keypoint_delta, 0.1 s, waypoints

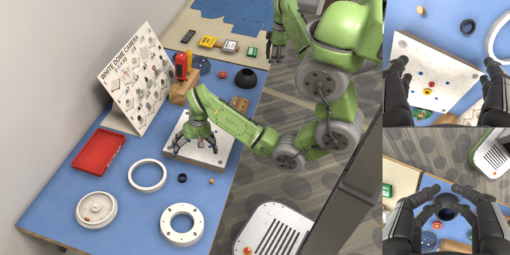R 385 912 1301, 0 100 -1, 8 -1 -100, 17, tips 18 -17 147, 18 17 146, -18 16 146, -18 -16 146. L 29 952 803, -4 100 7, -99 -4 -12, 126, tips 18 74 147, 18 -74 146, -18 -74 146, -18 74 146. Base. Camera 1042, 1 72 69, 100 -2 0

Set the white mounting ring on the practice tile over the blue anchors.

R500500500499500505500500496i500500500m500500500r500501500 L491499449507502472498499516t500501500i500501500m500500500 B500500500
